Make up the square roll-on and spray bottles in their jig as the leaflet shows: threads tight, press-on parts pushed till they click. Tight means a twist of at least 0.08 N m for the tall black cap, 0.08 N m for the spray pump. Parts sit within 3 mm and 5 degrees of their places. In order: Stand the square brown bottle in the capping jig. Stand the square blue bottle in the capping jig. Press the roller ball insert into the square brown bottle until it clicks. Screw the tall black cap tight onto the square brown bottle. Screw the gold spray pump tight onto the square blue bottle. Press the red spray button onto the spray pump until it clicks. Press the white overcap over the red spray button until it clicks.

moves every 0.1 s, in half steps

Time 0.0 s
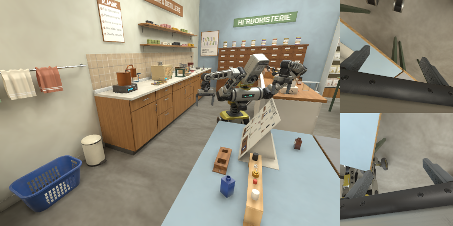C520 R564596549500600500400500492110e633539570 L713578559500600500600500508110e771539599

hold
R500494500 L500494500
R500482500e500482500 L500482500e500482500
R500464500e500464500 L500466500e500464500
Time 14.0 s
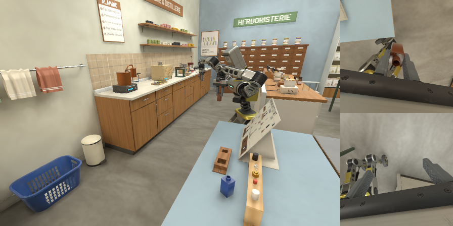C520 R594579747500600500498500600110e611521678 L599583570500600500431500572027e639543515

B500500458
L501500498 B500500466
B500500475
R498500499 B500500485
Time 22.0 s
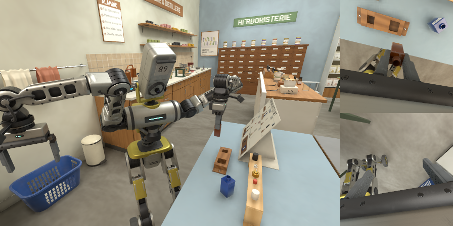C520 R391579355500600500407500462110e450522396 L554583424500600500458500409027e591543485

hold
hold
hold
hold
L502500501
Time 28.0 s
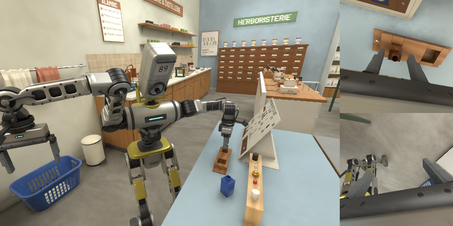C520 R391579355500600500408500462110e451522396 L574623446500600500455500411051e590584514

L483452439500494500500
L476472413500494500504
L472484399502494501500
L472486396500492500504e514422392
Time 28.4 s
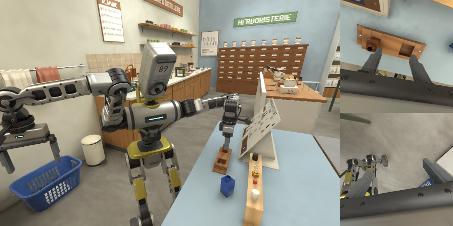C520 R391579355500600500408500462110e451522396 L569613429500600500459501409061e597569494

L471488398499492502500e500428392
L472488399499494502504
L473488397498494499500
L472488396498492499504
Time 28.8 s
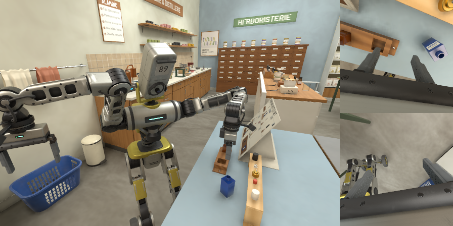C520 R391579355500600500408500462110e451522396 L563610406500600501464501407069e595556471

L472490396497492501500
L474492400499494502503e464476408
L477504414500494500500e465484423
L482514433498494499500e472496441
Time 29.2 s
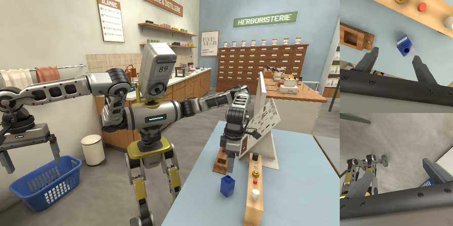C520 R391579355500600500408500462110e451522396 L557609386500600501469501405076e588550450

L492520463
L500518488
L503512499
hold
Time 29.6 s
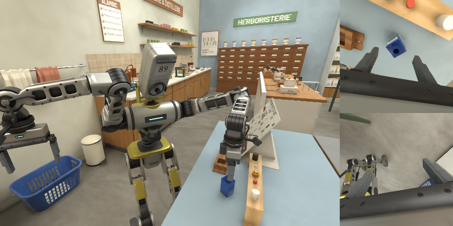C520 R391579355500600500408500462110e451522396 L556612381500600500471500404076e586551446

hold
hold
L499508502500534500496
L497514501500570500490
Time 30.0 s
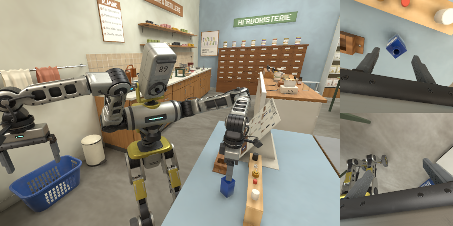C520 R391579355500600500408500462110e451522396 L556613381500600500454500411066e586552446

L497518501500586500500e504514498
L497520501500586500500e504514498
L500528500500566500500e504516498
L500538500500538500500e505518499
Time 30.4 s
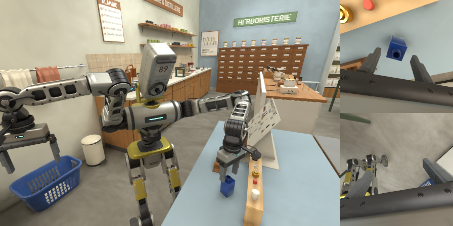C520 R391579355500600500408500462110e451522396 L555619381500600500415500448066e587556445

L500542500500518500500e503518495
L500542500e504516498
L500526500
L500508500
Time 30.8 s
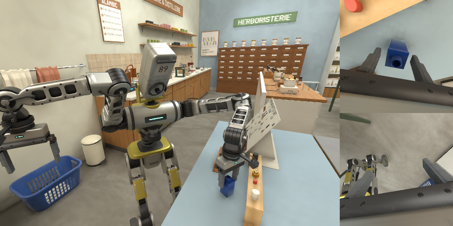C520 R391579355500600500408500462110e451522396 L555626381500600500412500452066e588559444

hold
L500500500500500500466
hold
hold
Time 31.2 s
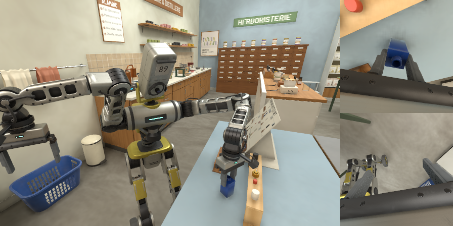C520 R391579355500600500408500462110e451522396 L555626381500600500412500452040e588559444

hold
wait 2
L500482507500480500500
L504464516500458500500
L507462535500438500500
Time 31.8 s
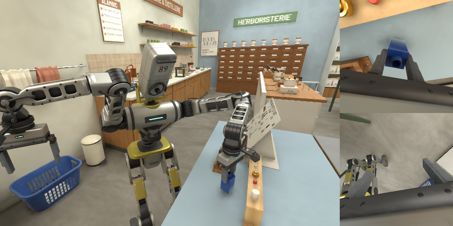C520 R391579355500600500408500462110e451522396 L556621383500600500424500435040e588558446

L508470552500420500500e517480550
L510476565500412500500e519482561
L511480570500412500500e519490565
L512484573502412501500e519498570
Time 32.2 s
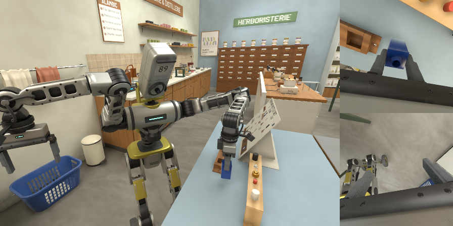C520 R391579355500600500408500462110e451522396 L558616398500600499480499402040e593555459

L512486573502410501500e516502570
L512484573502410501500e513506571
L512484573502410501500e512512573
L513488571502410501500e509518571
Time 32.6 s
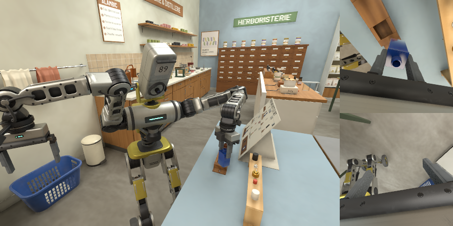C520 R391579355500600500408500462110e451522396 L561613414500600499546500411040e596556475

L512492566500412500500
L509502555503418499500
L508512540503426499500
L504516521500454500500
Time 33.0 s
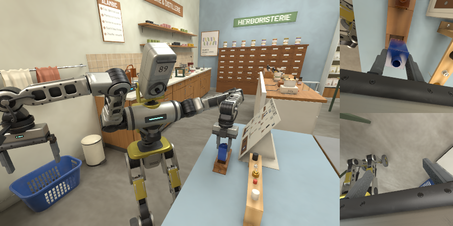C520 R391579355500600500408500462110e451522396 L563614424500600500587500451040e597562487

L500514507500482500500
L500508500
L500504500
hold
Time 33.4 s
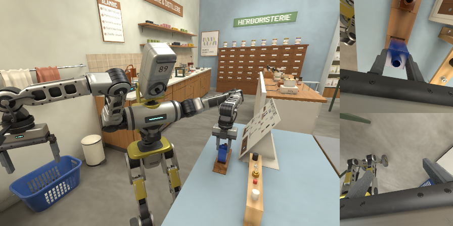C520 R391579355500600500408500462110e451522396 L563616425500600500589500454040e597563488

hold
L500506500
L499516502500498500500
L499524502
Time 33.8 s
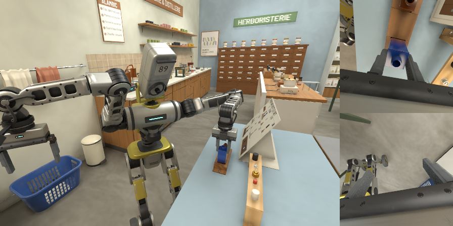C520 R391579355500600500408500462110e451522396 L563617425500600500589500454040e597564488

L500526500
L500524500
L500520500
L500514500
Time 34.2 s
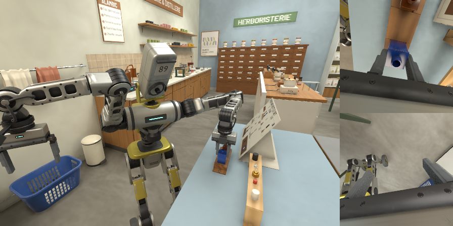C520 R391579355500600500408500462110e451522396 L563623425500600500589500455040e598565488

L500510500
hold
hold
hold
L500500500500500500524
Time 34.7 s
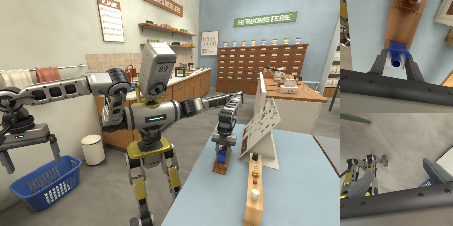C520 R391579355500600500408500462110e451522396 L563624425500600500589500455040e598566488

hold
hold
hold
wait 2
L500474500
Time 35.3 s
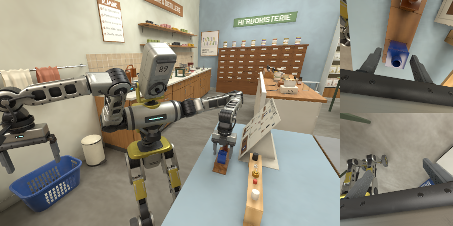C520 R391579355500600500408500462110e451522396 L563624425500600500589500455064e598566488

L504448498500500500493e496480502
L520438479
L539442458500500500489
L556456438
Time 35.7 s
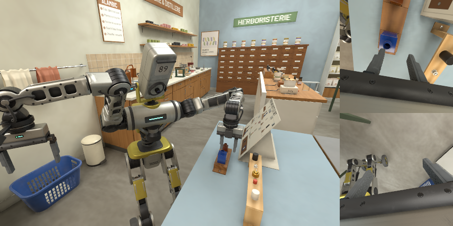C520 R391579355500600500408500462110e451522396 L569611418500600500589500455049e597561486

L568468427500500500491
L573476422
L573482422500500500493e490470440
L564494429
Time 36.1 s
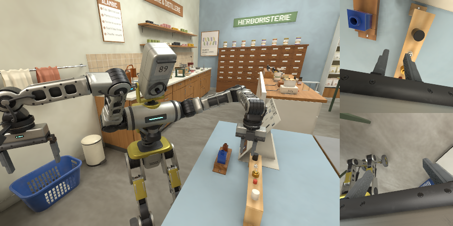C520 R391579355500600500408500462110e451522396 L582606404499600501589501455033e596555474

L551506442
L531516468
L513520489499500497500
hold
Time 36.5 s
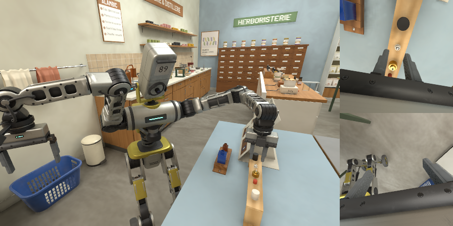C520 R391579355500600500408500462110e451522396 L590608396500600500589501455033e595554467

hold
hold
L503520502500500500496
L505540503
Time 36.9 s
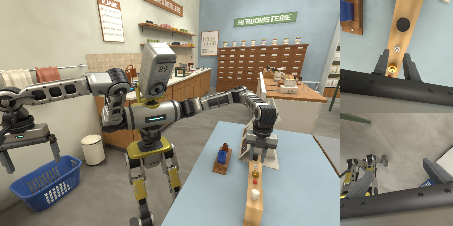C520 R391579355500600500408500462110e451522396 L590612396500600500589500455029e595555468

L505546503
L502538501
L500522500
hold
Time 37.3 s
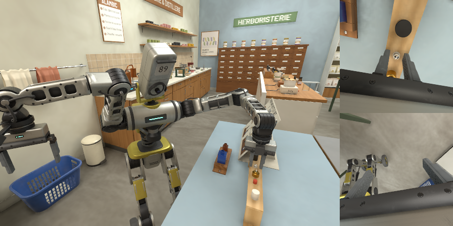C520 R391579355500600500408500462110e451522396 L590618396500600500589500455029e596558468

hold
L500498500500500500478
hold
L500500500
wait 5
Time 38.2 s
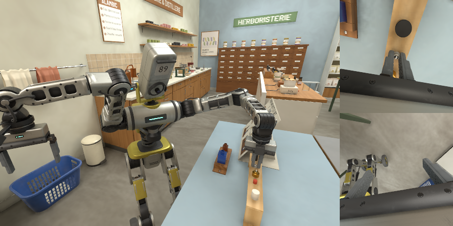C520 R391579355500600500408500462110e451522396 L590618396500600500589500455012e596558468

L498474503
L495450511e496480514
L486448543
L477460577500500500500
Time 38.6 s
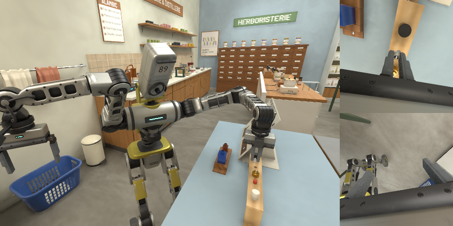C520 R391579355500600500408500462110e451522396 L589610400500600500589500454012e596556472

L470478596
L467492601
L467500601
L468504602
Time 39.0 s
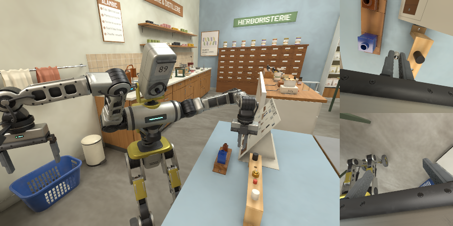C520 R391579355500600500408500462110e451522396 L582607422500600499589499455012e597565492

L467506604
L468508600
L473516584
L479526565
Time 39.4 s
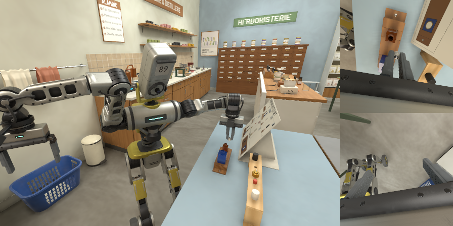C520 R391579355500600500408500462110e451522396 L576609440500600499589499455012e593580508

L490526536
L497520512
L499510502
hold
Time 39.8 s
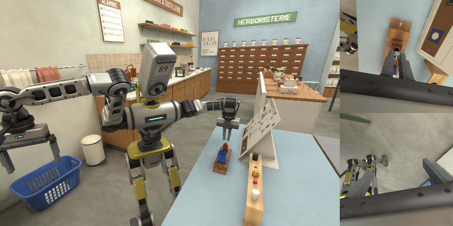C520 R391579355500600500408500462110e451522396 L574614447500600500589500455012e591585512

hold
L500510500
L500522500
L500526500
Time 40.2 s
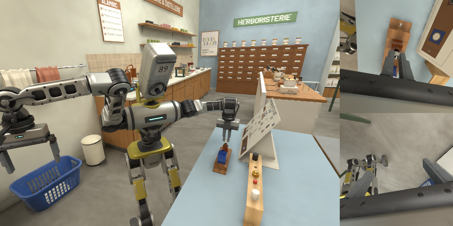C520 R391579355500600500408500462110e451522396 L574616447500600500589500455012e590585513

L500522500
L500516500
L500514500
L500518500
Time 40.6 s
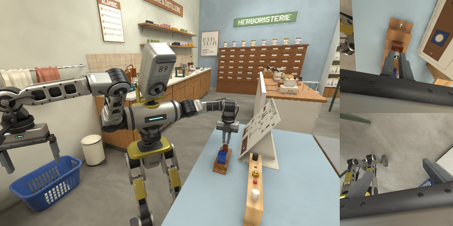C520 R391579355500600500408500462110e451522396 L574619447500600500589500455012e590586514

L500524500
hold
hold
hold
L500506500
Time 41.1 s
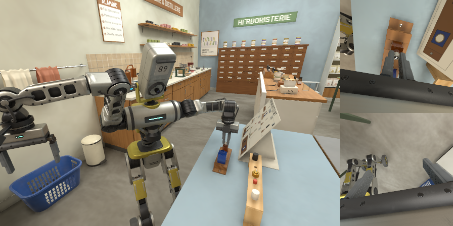C520 R391579355500600500408500462110e451522396 L574619447501600500589499455012e590586514

L500494500
L500490500
hold
hold
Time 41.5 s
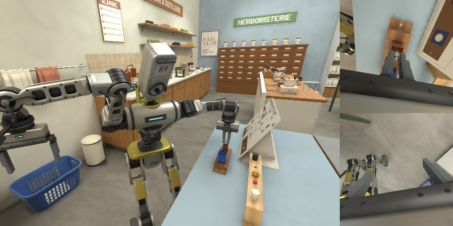C520 R391579355500600500408500462110e451522396 L574618447500600500589500455012e590585514

hold
L500504500
L500510500500500500516
hold
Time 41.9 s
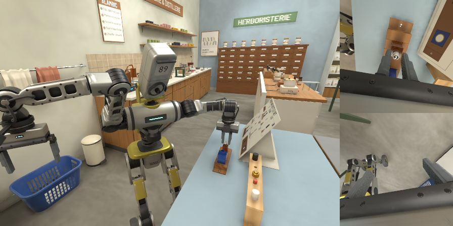C520 R391579355500600500408500462110e451522396 L574619447500600500589500455028e590586514

hold
hold
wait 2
L503476495500498500500
L509452485500492500504
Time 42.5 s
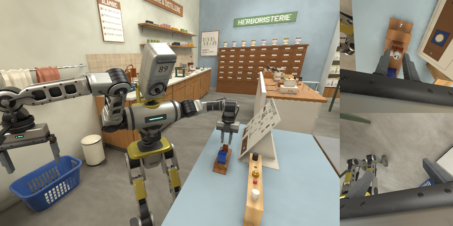C520 R391579355500600500408500462110e451522396 L575617447500600500589500455028e590585513

L527452456500484500500
L544462428500478500504
L553470413500476500500
L557474410500476500503
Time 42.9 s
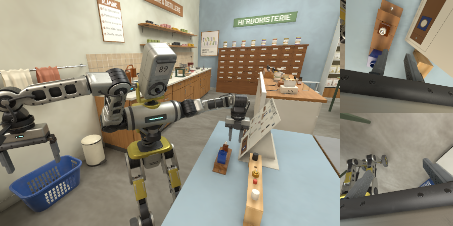C520 R391579355500600500408500462110e451522396 L583608433500600500595500469036e596573501

L558478409498474499500
L555482409498474499503e507448427
L547494423498476499500
L539506439499480497500
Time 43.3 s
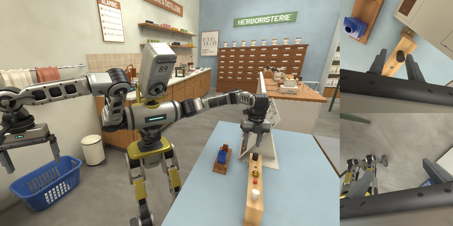C520 R391579355500600500408500462110e451522396 L593604416499600500599501485042e597563485

L522518467500488500500
L507518488
L502512501498498499500
hold
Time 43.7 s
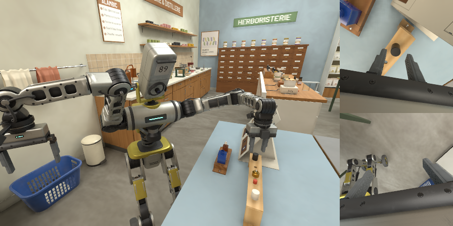C520 R391579355500600500408500462110e451522396 L597607410499600500600501493042e597562481

hold
hold
L498518499500500500496
L497538498
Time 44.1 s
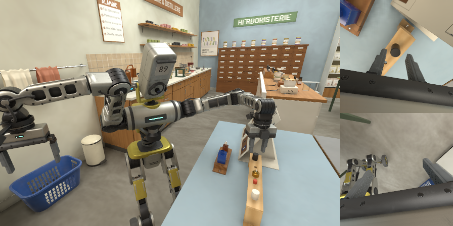C520 R391579355500600500408500462110e451522396 L597609410500600500600500493039e598563482

L497546498
L498538499
L500522500
hold
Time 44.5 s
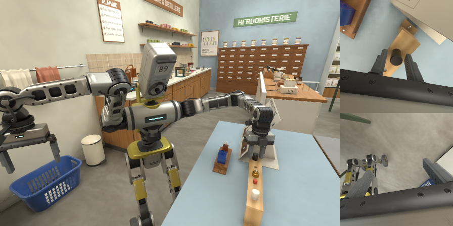C520 R391579355500600500408500462110e451522396 L596617410500600500600500493038e598565482

hold
L500500500500500500479
hold
hold
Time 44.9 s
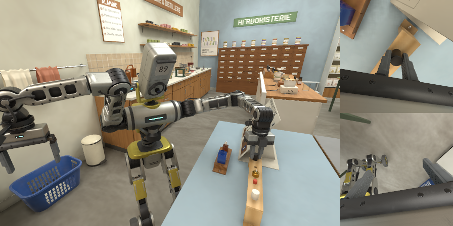C520 R391579355500600500408500462110e451522396 L596617410500600500600500493023e598565482

hold
hold
L500500500500500500493
L500500500500500500504
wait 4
L500474500500482500500
L499448502500460500500
L496432507500436500500e495476504
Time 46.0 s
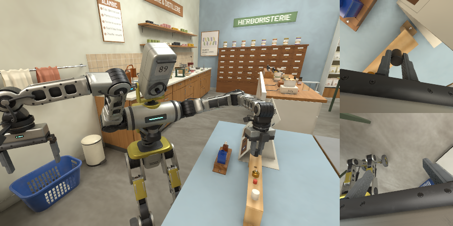C520 R391579355500600500408500462110e451522396 L596610410500600500599500514023e598564482

L492430514500416500500
L487438522500408500500
L481452531502406501500
L476464539502406501500
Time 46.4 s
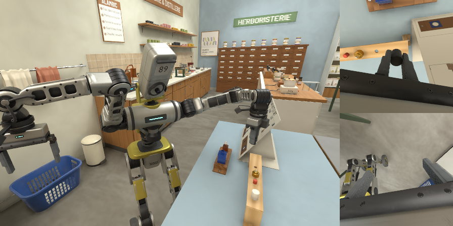C520 R391579355500600500408500462110e451522396 L593598414500600500574500568023e597561484

L471478548502406501500
L465494558500404500500
L461506565500404500500
L458516573502406501500
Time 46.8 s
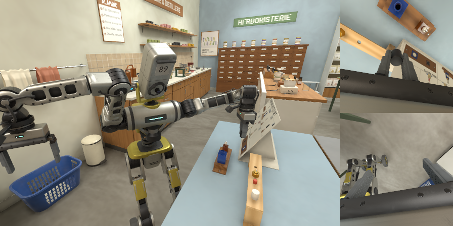C520 R391579355500600500408500462110e451522396 L585596429501600500502500600023e597566494

L454526575501406503500
L456534572499404502500
L461538565500406500500
L469546551502412501500e481552542
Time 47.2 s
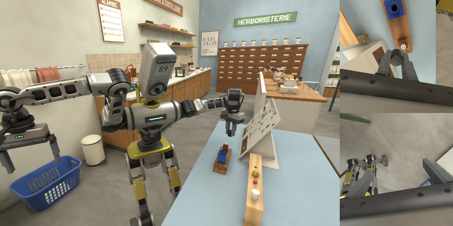C520 R391579355500600500408500462110e451522396 L576604444501600499437501578023e594577506

L479548534502424501500e485548533
L490538517502452501500
L497524505500480500500
L499512502
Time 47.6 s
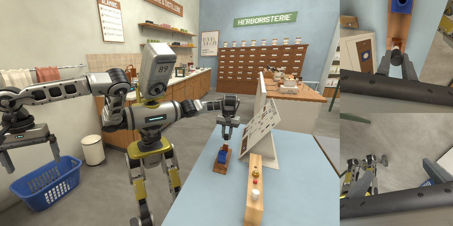C520 R391579355500600500408500462110e451522396 L574611447500600500417500555023e591584511

hold
hold
hold
L501508498
L502514497
